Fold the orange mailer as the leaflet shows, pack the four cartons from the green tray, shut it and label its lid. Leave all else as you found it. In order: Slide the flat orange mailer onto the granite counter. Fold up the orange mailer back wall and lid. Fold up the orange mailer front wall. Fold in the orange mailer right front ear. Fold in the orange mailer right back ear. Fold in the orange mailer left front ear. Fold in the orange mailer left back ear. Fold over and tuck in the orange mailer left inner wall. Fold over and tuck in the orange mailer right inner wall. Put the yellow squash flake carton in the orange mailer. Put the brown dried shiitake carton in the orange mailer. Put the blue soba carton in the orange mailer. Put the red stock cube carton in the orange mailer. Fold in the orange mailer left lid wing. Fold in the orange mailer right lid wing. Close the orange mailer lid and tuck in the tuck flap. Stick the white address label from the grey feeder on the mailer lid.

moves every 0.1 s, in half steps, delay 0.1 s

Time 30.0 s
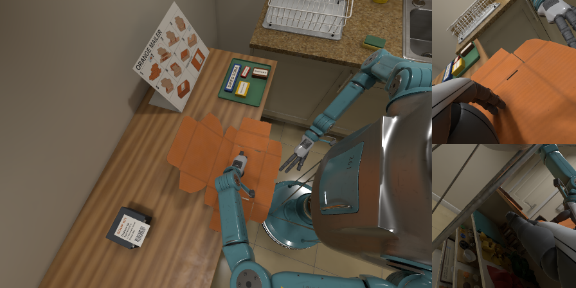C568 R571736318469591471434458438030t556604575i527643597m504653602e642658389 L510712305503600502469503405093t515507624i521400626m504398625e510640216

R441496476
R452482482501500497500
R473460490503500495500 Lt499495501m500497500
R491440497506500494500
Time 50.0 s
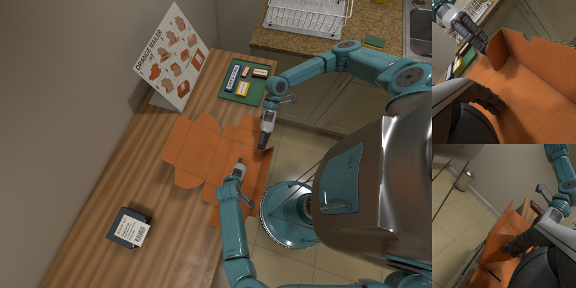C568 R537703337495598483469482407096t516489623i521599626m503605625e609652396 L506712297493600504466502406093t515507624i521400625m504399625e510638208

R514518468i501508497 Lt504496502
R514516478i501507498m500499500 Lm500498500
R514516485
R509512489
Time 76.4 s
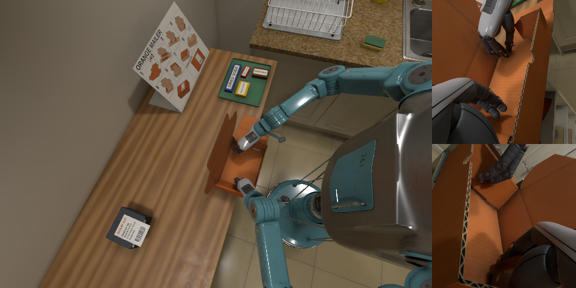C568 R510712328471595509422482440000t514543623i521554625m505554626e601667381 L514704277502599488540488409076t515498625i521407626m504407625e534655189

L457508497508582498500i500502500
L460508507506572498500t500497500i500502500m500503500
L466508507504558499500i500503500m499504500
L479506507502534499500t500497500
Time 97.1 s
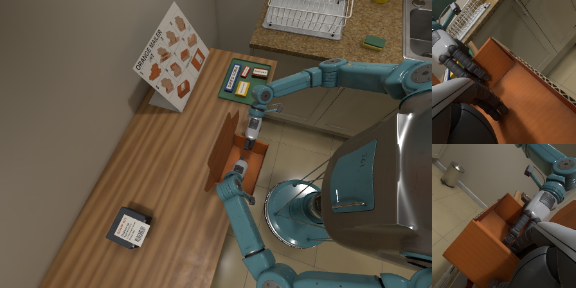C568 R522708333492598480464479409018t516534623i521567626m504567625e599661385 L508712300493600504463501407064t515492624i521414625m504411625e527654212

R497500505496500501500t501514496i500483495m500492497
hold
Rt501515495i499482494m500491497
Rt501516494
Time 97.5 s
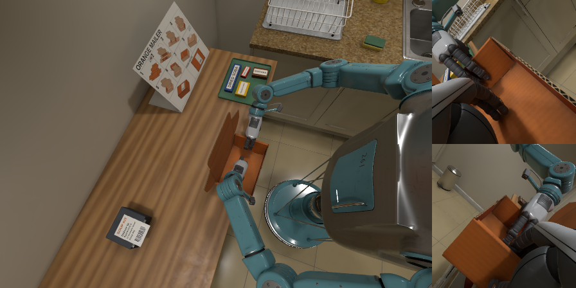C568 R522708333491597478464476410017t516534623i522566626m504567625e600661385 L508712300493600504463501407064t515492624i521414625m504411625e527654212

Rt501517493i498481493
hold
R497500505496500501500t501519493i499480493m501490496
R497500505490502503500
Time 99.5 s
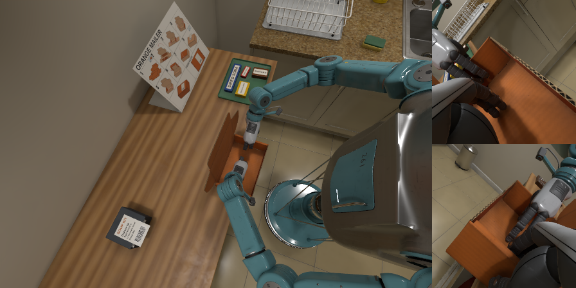C568 R521708333499600500462499407003t516538623i522555624m505556622e593657384 L507712299490599505463501407082t515501625i521404625m504406625e527654212

R496510501 L439496520521498544500t500496500i500502500m500501500
R487508504502498499500 L440498517517498539500t500487502i500508501m500504500
R470506510502496499500 L440500517512498523500t500498500i500502500m500499500
R445506520 L435502521506496511500m500498500
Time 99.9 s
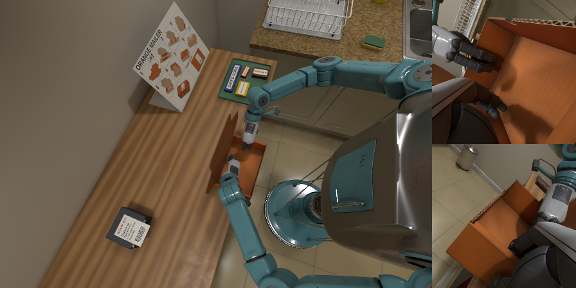C568 R519708333500600500463500407003t516538623i521556624m504557623e592657384 L494711303464592517463503407073t515496625i521408626m504408625e528656209

R427506528501496497500 L428500523501494504500m500498500
R421506530501494497500 L426498524
R430506525 L433500520500496500500
R449506519503496501500 L450500514
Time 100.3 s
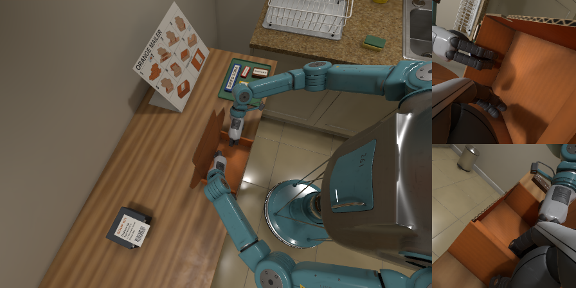C568 R505708339501600499466499406003t516538622i521556624m504557623e580654376 L479711308462591517466503406080t515500624i521406625m504406625e527654219

R470506512t502519492i499487495m500495498 L481488506500496500500
Rt500502500i500499500m500499500 L517466494m499500500e489484466
Rt500499500i500501500m500501500 L541440483498500494500t500496500i500504500m500504500
Rt500499500i500502500m500502500 L544418475495500485500t500490501i500505501m500503500
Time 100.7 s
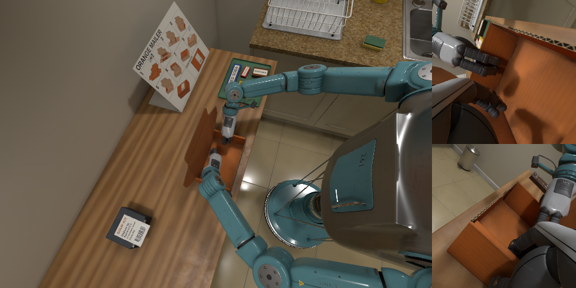C568 R499708340500600499468499405006t516536623i522557624m504557623e573651370 L478706308462591516468503405080t515500624i521406625m504405625e525652222

Rt500499499i500502500m500502500 L540412468493498479500t500497500i500501500m500501500
Rt500498499i500502500m500503500 L536418457496496474500t500497500i500503500m500505500
Rt500490500i500509500m500510501 L535436438503490472500t500498500
Rt500489502i500513501m500511502 L534458415510482472500i500503500m500505500
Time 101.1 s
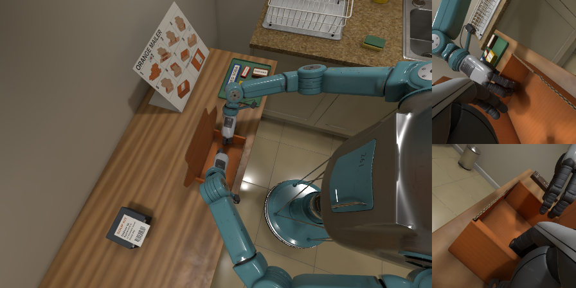C568 R499709341500600500468500405011t516534622i522560624m504561623e573651370 L486689300475596513470505405069t515495624i521411626m504410625e522645211

Ri500509501m500508502 L534478398513476470500t500497500i500504500m500503500
R500500500m500502501 L532488393514472472500t500491500i500505500m500503500e543498381
Rt500498500 L530492391513468475500t499500500i500500499m500502500e551488380
Rm500500501 L528492392508462479500t500499500i500501500e556476387
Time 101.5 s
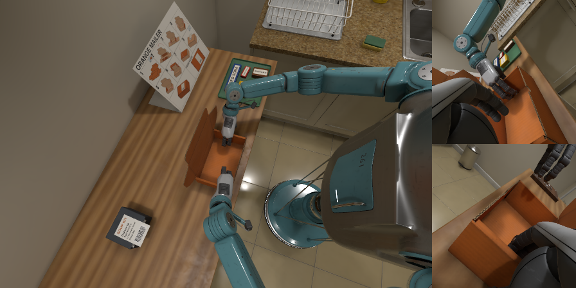C568 R499709341500600500468500405031t516524624i522571625m504570625e573651370 L494684280491598519490518402058t515488625i521416626m504415625e528644189

Rm500501500 L524490393500456481500t501488499i500509500m500506500
L521486396493450485500t500499500i500502500m500502500
L516486400487446487500t500497500i500505500m500505500
L515484403482440489500t500495499i500504499
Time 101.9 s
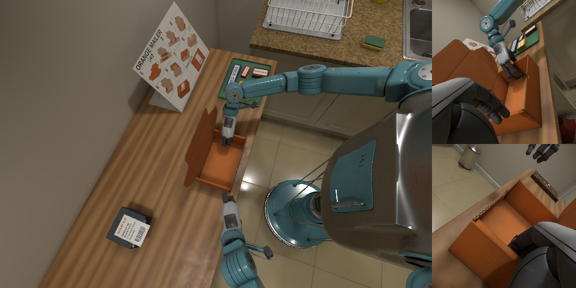C568 R499709341500600500467500405032t515524624i522571625m504571625e573651370 L499682258496599516525517405050t515484624i521419625m504418625e540637167

L511484406480440490500t501484498i500511499m500506499
L509486413480444492500t500499500i500503500m500504500
L507490432485456492500t500495500i500504500m500504500
L503494465492476496500t499505501i500498501
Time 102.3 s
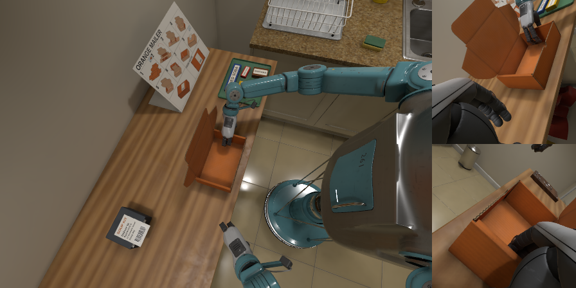C568 R499709341500600500467500405032t515524624i522571625m504571625e573651370 L501679238499600502562502422036t516477624i521427625m504424625e551627155

Lm500501500
hold
Lt500502500
R500496500
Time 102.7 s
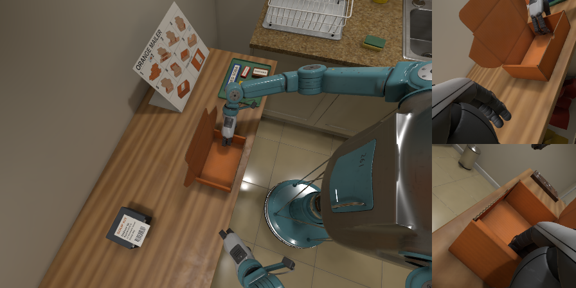C568 R499709341500600500467500405032t515524624i522571625m504571625e573651370 L502678235500600500567500426039t515480624i521426626m504426625e553624154

R501466502496500501500
R501430504490500503500
R503420510479500507500
R507432516470500510500
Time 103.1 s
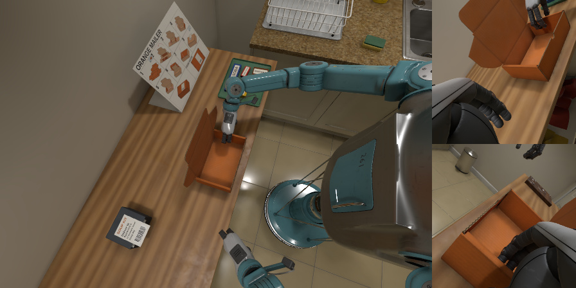C568 R499699341498600496467495406032t515524624i522571625m504571625e574649373 L502678235500600500567500426040t515480624i521426626m504426625e553625154

R511462528462500512500
R512490536460500513500
R509514527471500509500
R503528510
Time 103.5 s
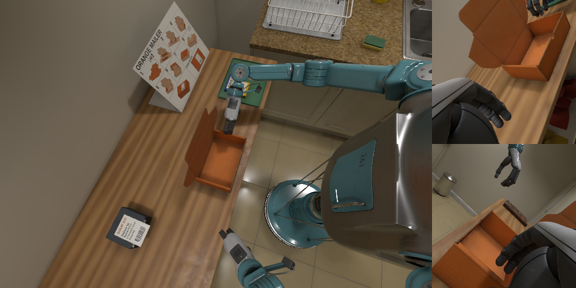C568 R501693346490595470469468410032t515524624i522571625m504571625e580651377 L502678236500600500567500426040t515480624i521426626m504426625e552625154

R499532498
R499530498
R501534502m500500501
R503542503
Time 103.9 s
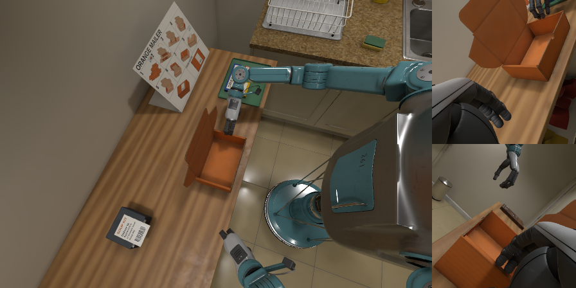C568 R501697346488594467470465411032t515524624i522571625m504571623e580653376 L502678235500600500567500426040t515480624i521426626m504426625e552625154

R503542501i499499500
R503540501m499498503
Rm499498504
R503536501
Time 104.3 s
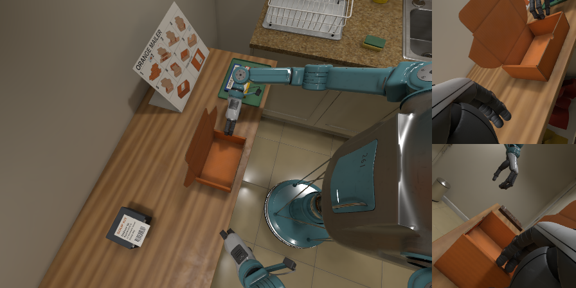C568 R501697346487593465471463412033t515524624i521571625m504572623e579654375 L502678235500600500567500426040t515480624i521426626m504426625e552625154

R501510502510500492500i500498500m499498505e501492508
R501482502516502491500t500499500i500499500m500499504e505482522
R506460506517508488500m500499503
R518444515518518490500t500497500i500503500m500501500
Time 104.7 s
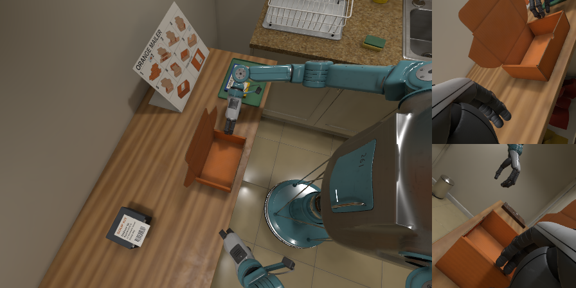C568 R501695346490595471469469410032t515523624i521570625m504571627e580652377 L502678236500600500567500426040t515480624i521426626m504426625e552625154

R541454537520536489500t500496500i500504500m500504498
R558470557519552487500t500499500i500502500m500502498
R562484568517560486500t500495500i500505500m500505499
R555492573513562487500t500498500i500502500m500502500
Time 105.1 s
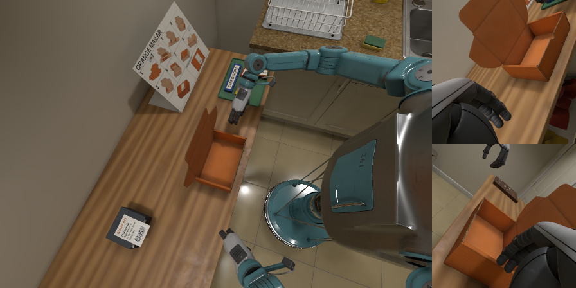C568 R510686356492599487442484420038t515520624i521573625m504573625e593649390 L502678235500600500567500426040t515480624i521426626m504426625e553625154

R546504577510564491500t500494500i500506500m500506500
R535512583506566492500t500498500i500502500m500502500
R528520587502566493500t500494500i500506500m500506500
R523524591500566494500t500498500i500501500m500501500
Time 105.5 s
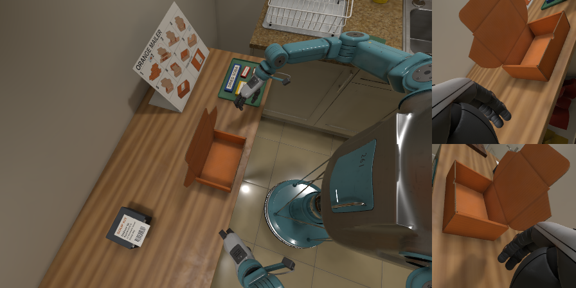C568 R519687373495600497411494455047t515516624i521578625m504578626e611645400 L502678235500600500567500426040t515480624i521426626m504426625e553624154

R522526594502568493500t500494500i500506500m500506500
R522526594502568493500t500499500i500501500m500501500
R521526592503568495500t500494500i500506500m500506500e525490507
R521526590501564496500t500498500i500501500m500501500e516494505
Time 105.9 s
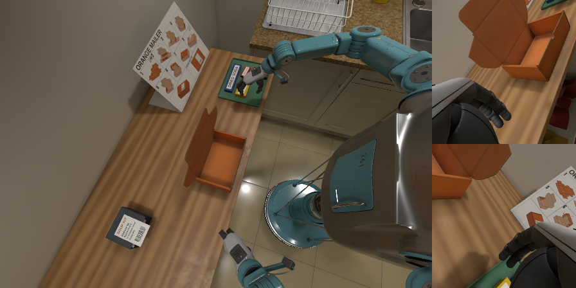C568 R524693393498600499400498501056t515511624i521583625m504582626e620642402 L502678235500600500567500426040t515480624i521426626m504426625e553625154

R515518565501548497500t500495500i500505500m500505500e509498501
R508512537501528497500i500503500
R503504516
hold
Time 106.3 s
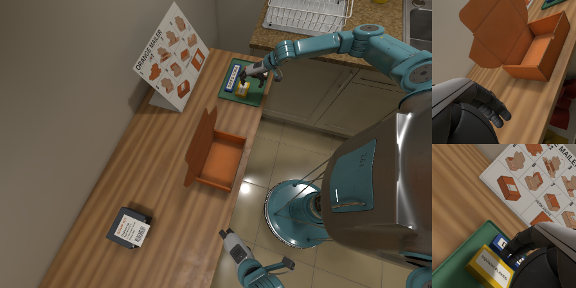C568 R527696405500600500405500531066t515507624i521587625m504587626e623642403 L502678235500600500567500426040t515480624i521426626m504426625e553624154

R500500500500500500500
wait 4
R501500497
hold
hold
hold
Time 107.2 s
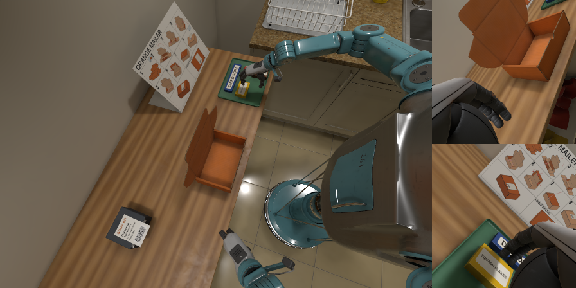C568 R527696405500600500405500531067t515506624i521588625m504588626e623642403 L502678235500600500567500426040t515480624i521426626m504426625e552624154

B504500499
B515501498
B528502496
B533502495
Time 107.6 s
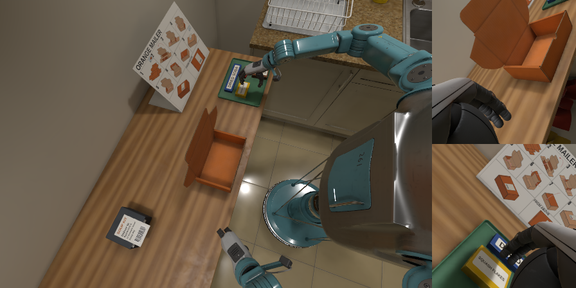C568 R525696406500600500405500531067t515506624i521588625m504588626e621642404 L498678237499600500567501425040t515481624i521426626m504426625e550624155

B527501496
R502498499 B513501498
hold
hold
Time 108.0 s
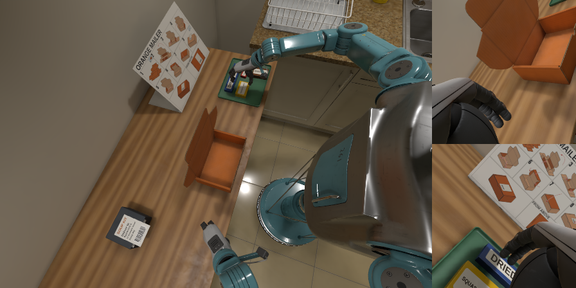C568 R515697410500600500405500532067t515506624i521588625m504588626e611642406 L487678241500600500566500425040t515481624i521426626m504426625e537625158

hold
hold
hold
hold
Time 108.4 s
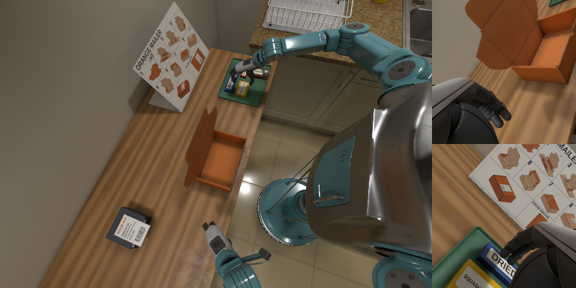C568 R516696409500600500405500532067t515506624i521588625m504588626e612642406 L488678241500600500566500425040t515481624i521426626m504426625e538624158

R504532499
R504566501
R503572501
R502552499
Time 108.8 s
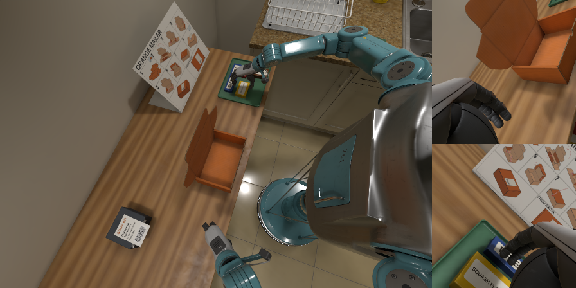C568 R517705409500600500405500532067t515506624i521588625m504588626e612644405 L488678240500600500566500425040t515481624i521426626m504426625e538624158

R502528499
hold
hold
Rt500504500i500497500m500497500
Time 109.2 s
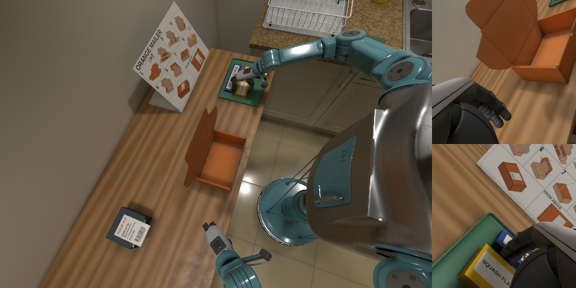C568 R517709409500600500405500532066t515506624i521588625m504587625e612647404 L489678240500600500566500425040t515481624i521426626m504426625e538624158

Rt500506500i500495500m500495500
Rt500506500i500495500m500495500
Rt500505500i500495500m500495500
Rt500505500i500495500m500495500
